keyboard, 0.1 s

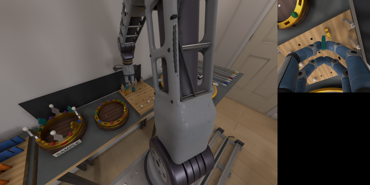R -64 376 531, 1 100 0, -23 0 97, 2, tips 18 -9 146, 18 9 146, -18 5 145, -18 -5 145. Camera 487, 0 65 76, 100 0 0

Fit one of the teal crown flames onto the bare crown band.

> a18 f4 s20 e5 x2
